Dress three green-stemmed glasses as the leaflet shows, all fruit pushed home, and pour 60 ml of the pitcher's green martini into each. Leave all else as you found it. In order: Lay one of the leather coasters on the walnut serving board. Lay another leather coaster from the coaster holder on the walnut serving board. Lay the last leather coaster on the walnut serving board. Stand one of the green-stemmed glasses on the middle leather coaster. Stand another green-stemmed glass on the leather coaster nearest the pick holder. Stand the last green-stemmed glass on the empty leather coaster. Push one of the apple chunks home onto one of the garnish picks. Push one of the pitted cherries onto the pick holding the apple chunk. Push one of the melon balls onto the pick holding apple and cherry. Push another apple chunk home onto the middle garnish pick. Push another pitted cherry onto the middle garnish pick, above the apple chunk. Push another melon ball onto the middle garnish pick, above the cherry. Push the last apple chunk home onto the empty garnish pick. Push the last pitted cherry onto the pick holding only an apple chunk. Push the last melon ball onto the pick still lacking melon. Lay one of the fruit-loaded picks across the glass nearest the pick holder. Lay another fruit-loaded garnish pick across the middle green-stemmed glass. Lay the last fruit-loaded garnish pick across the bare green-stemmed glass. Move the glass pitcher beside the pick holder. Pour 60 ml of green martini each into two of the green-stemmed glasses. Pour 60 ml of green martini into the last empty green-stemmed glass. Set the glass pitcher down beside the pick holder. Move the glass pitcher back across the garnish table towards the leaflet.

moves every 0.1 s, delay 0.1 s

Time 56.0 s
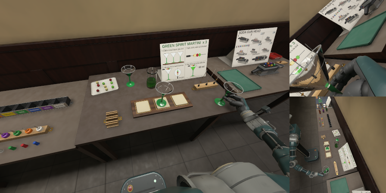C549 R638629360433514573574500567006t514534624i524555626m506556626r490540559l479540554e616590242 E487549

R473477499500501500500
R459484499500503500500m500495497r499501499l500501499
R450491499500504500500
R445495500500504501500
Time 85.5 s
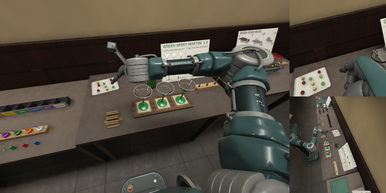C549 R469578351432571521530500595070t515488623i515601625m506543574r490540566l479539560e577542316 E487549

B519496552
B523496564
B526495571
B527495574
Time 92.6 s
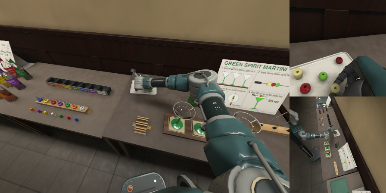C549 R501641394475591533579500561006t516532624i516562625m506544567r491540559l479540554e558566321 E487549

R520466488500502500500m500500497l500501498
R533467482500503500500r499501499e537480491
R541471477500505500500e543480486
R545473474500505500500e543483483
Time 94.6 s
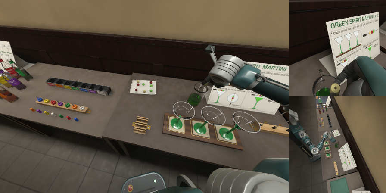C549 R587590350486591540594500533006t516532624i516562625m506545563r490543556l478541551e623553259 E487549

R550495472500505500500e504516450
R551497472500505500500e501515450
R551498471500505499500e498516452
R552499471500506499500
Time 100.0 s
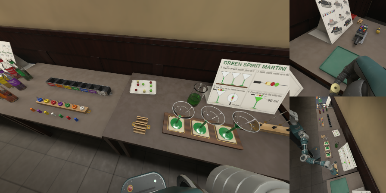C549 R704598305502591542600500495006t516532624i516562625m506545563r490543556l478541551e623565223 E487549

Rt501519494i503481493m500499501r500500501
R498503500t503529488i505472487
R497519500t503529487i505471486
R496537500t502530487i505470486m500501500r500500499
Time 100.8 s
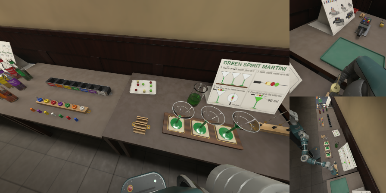C549 R703616305502591542600500495005t516533624i516561625m507545563r490543556l478541551e622568222 E487549

R498524500e500506507
R499514501e500504507
R498507501
R498504500
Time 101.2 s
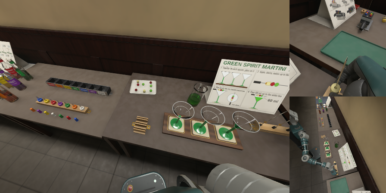C549 R703626305502591542600500495005t516533624i516561625m507545562r490543556l478541551e621572223 E487549

R498505499
R499507499
hold
hold
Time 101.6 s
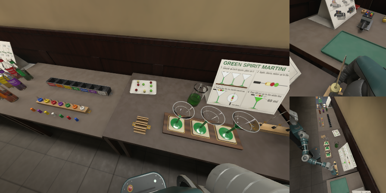C549 R704626306502590543600500496005t516533624i516561625m507545562r490543556l478541551e622572224 E487549

hold
R499501499t500516495i502484495
R499498499t500501500i500499500
R498498500t500499500i500501500
Rt500499500i500501500
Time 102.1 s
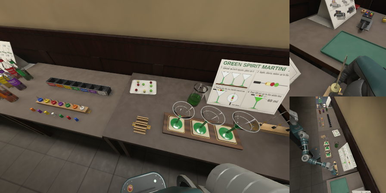C549 R704626305502591542600500495006t516532624i515562625m507545562r490543556l478541551e622572224 E487549

Rt500499499i500502499
Rt500498500i500502500
Rt500493500i500506500m500499504r500500503l500500502
Rt499494500m500500505r500499504l500499503
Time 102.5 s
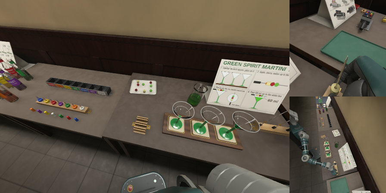C549 R703626305502591542600500495010t516530624i515564625m507545562r490543556l478541551e621572223 E487549

Rt499496500i500503500m500499504r500496505l500498506
R498499499m500500506r500498505
Rm500500504r500500504l500500503
Rm500501504r500501503l501500502
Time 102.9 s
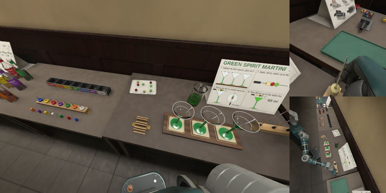C549 R703626305502591542600500495017t515524624i515569625m507544568r490540562l478539556e621572223 E487549

Rm500500502r500500502
Rr500500502l500500502
Rm500500501r500500502l500500501 E492499
Rm500500502l500500501 E468495
E437491
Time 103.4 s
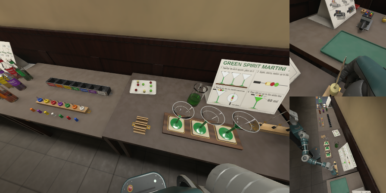C549 R703626306502591542600500496017t515524624i515569625m507544572r490541566l478539559e621572223 E487549

E413488
Rm500499501 E409487
E430490
hold
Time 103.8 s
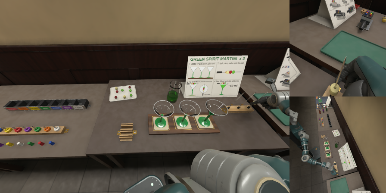C547 R672627359490591541597500525017t515524624i515569625m507544574r490541566l479539560e618572257 E470547

hold
hold
hold
hold
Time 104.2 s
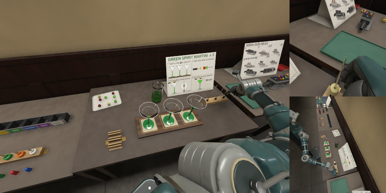C546 R652627382484591539592500538017t515524624i515569625m507543575r490541566l479539560e612573273 E462546

hold
R499497499
R499486499
R499472499
R499457496
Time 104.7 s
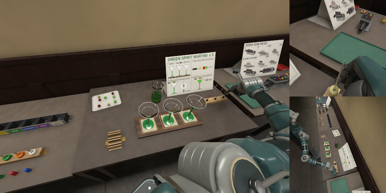C546 R652623382484591539592500538017t515524624i515569625m507543575r490541566l479539560e612572273 E462546

R500448494t500499500i500501500
R499444493e502491498
R495446494500499501500
R483453495500498500500
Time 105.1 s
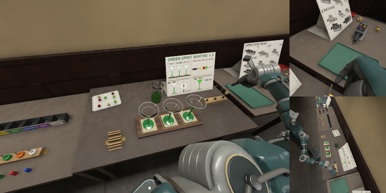C546 R652603380484591539592500538018t515524624i515570625m507543575r490541566l479539560e614568271 E462546

R470462496500497500500
R457474496500497500500
R449485496500497500500
R445493497500496500500
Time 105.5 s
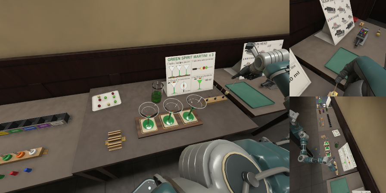C546 R639589378482591539591500542018t515524624i515570625m507543575r490541566l479539560e615565268 E462546

R444496497500496500500e500503498
R443499496499496501500e499504502
R442499496499496501500
R441500496500496500500
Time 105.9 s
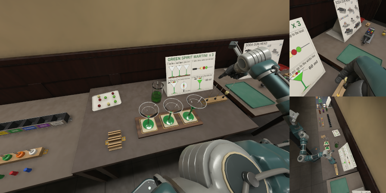C546 R616587376481591537589500546018t515524624i515570625m507543575r490541566l479539560e615566266 E462546

R441500496500496500500
R442500496500496500500
R442499496499496501500e497497518
R442500496499496501500e496498521
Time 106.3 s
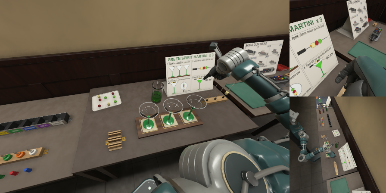C546 R593587375479591537586499551018t515524624i515570625m507543575r490541566l479539560e615564269 E462546

R442499496500496500500e494496525
R442499496500496500500e493494527
R442499495500496500500
R442500495500496501500
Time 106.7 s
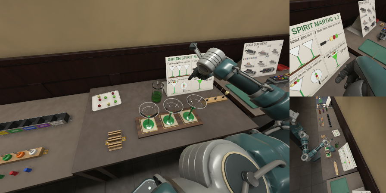C546 R569587373477591535584500555018t515524624i515570625m507543575r490541566l479539560e613563279 E462546

R442500495500496500500
R442500496499496500500
R442500496499496500500
R442501495500496501500
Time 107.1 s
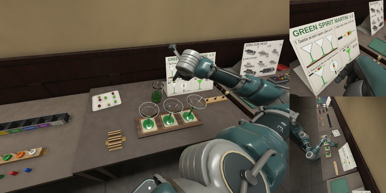C546 R546587371475591534581500559018t515524624i515570625m507543575r490541566l479539560e607558293 E462546

R443503495500497500500
R444505494500497500500
R444506495500496500500
R445509495500496500500
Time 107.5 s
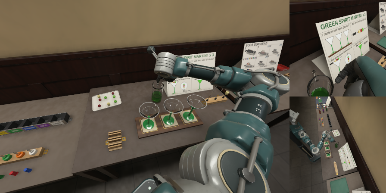C546 R523589369474591533578500563018t515524624i515570625m507543575r490541566l479539560e596553310 E462546

R446511495500496500500e460492533
R446514494500496501500e458491530
R447515494500496501500
R447517494500496500500
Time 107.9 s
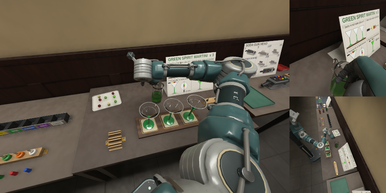C546 R501594367472591531574500567018t515524624i515570625m507543575r490541566l479539560e579549324 E462546

R447519495500497500500
R447521495500497500500
R448522495500496501500e452504515
R448521494500496501500
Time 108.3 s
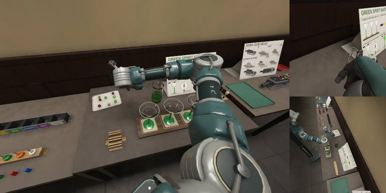C546 R479603366471591530571500570018t515524624i515570625m507543575r490541566l479539560e559550334 E462546

R448520495500496500500
R448521494500496500500
R448522494500496500500
R448522495501497501500e451511499
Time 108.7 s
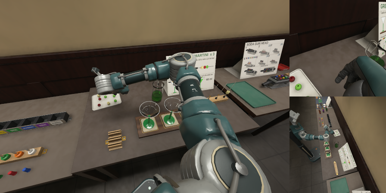C546 R458610364469591528567500574018t515524624i515570625m507543575r490541566l479539560e539551338 E462546

R448521495501497501500
R448522494500496500500
R450523494500496500500
R454519496500496501500
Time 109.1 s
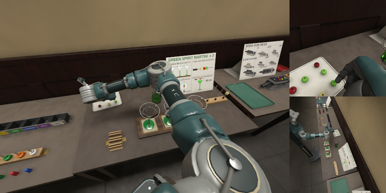C546 R437622362468591526563500577018t515524624i515570625m507543575r490541566l479539560e518559337 E462546

R463515496501497501500e464510489
R479508497
R492501498
hold
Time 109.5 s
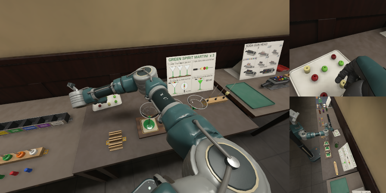C546 R424627361466591526561500579018t515524624i515570625m507543575r490541566l479539560e505563333 E462546

R501499499
hold
hold
R501500499
hold
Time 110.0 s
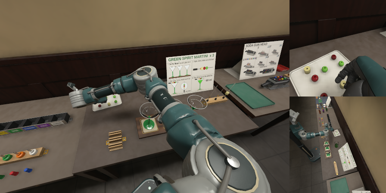C546 R424627361466590526561500579018t515524624i515570625m507543575r490541566l479539560e504563333 E462546

hold
hold
R497511500
R494522502
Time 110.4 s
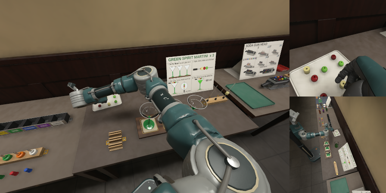C546 R424627361466590526561500579018t515524624i515570625m507543575r490541566l479539560e505563333 E462546

R493530503
R493528504
R493526504e489512493
R494520504
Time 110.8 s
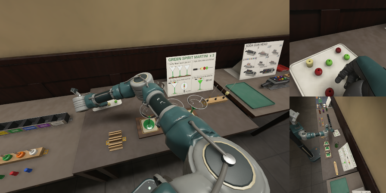C546 R421639363466591526561500579018t515524624i515570625m507543575r490541566l479539560e501569331 E462546

R496511502
hold
hold
R500499498t500502500i500498500
Rt500504500i500496500
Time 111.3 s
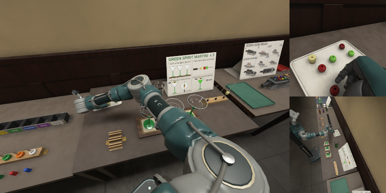C546 R420643364466591526561500579018t515524624i515570625m507543575r490541566l479539560e498571329 E462546

Rt500504500
Rt500504500i500496500
Rt500503500i500496500
Rt500503500i500496500
